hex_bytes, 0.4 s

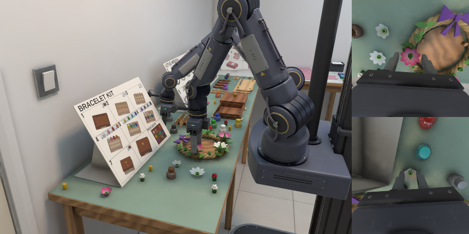R -62 525 1225, -14 99 -1, -1 0 100, 30. L 76 491 955, 0 100 0, 34 0 94, 59. Base. Camera 549, 0 36 93, 100 1 0

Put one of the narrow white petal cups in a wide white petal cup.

803802803800800800BEA76062C5EA7FE8028F5777800800800
